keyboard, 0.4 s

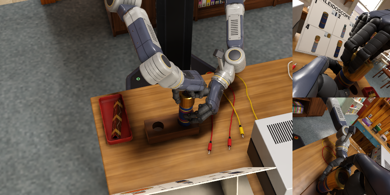R 82 1139 893, 0 100 0, 88 0 48, 46, tips 15 15 125, 24 76 126, 6 75 126, -10 40 66, -21 39 59. L 80 1214 893, -91 37 -20, -22 0 98, 35, tips 15 -21 124, 24 -70 126, 6 -72 125, -10 -43 56, -22 -42 51. Base. Camera 1311, -3 79 62, 100 4 0

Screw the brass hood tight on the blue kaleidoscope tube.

R> f1 e16 x18 thumb 3 33 -11 index -2 -14 -4 middle -1 -13 -5 ring 0 0 -4 little 0 0 -2 L> x15
